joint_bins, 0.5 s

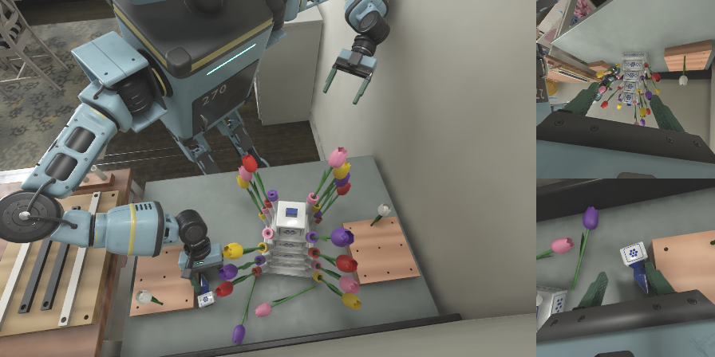R joints 104 70 -122 121 -152 65 111, 429 -413 57, 43 -29 -85, -56 -83 0, 66. L joints 103 88 -84 131 129 -47 -56, 372 228 307, 14 -81 -57, 99 17 1, 90. Torso joints 433. Base. Camera 666 -377 853, -39 36 -85, 72 69 -3

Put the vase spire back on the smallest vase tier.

126 135 127 130 123 125 127 152 128 128 128 129 128 128 128 208 128 128 128 128
